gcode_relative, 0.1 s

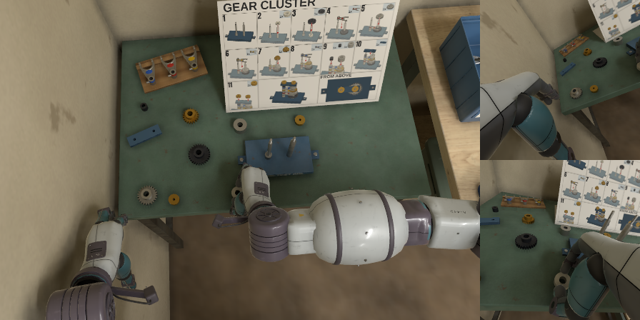R 616 101 859, 15 30 -94, 88 -47 -1, 13, tips 24 34 133, 26 80 135, 8 55 84. L 527 372 982, 0 0 -100, -100 0 0, 119, tips 21 13 152, 30 -130 154, 6 -130 154. Camera 369 153 1849, 32 -8 -95, -26 -97 -1

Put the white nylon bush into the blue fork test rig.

T1 G91 G1 X0.3 Y0.2 Z3.8 A0.0 B0.0 C0.0 S9.4
